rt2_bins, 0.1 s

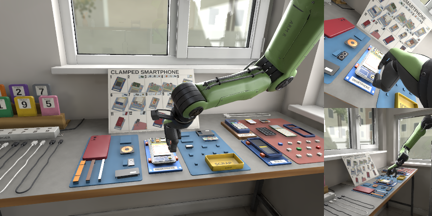R 261 -427 56, 0 0 -100, 0 -100 0, 6, tips 18 32 107, 18 62 108, 6 44 68, -10 42 60. Base. Camera 383 94 375, -16 -93 -32, -99 17 2

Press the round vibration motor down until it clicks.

0 128 128 129 128 128 128 239 128 128 128 128 128 128 128 128 129 128 128 130 128 128 128
